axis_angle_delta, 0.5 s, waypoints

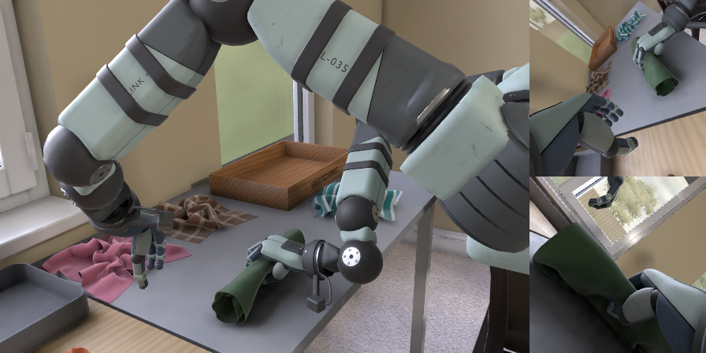R 484 42 769, 66 4 -75, 75 7 66, 3, tips 13 33 103, 18 49 105, 3 49 104, -11 47 102. L 528 236 861, 0 1 -100, -45 89 1, 39, tips 13 -14 104, 18 -65 105, 3 -66 105, -11 -66 102. Base. Camera 13 657 1223, 55 -77 -33, -82 -57 -4

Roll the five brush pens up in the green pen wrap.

right position: -0.1 0.0 -0.3; rotation: -0.06 0.09 -0.99 1.3; gripper: 0.0; thumb: 0.1 0.6 -0.2; index: 0.0 -0.4 -0.1; middle: 0.0 0.0 0.0; ring: 0.0 -0.1 0.0
left position: 0.0 0.0 0.0; gripper: 4.0; thumb: 0.0 0.0 0.0; index: 0.0 0.1 0.0; middle: 0.0 0.0 0.0; ring: 0.0 0.1 0.0
base: 0.0 0.0 0.0
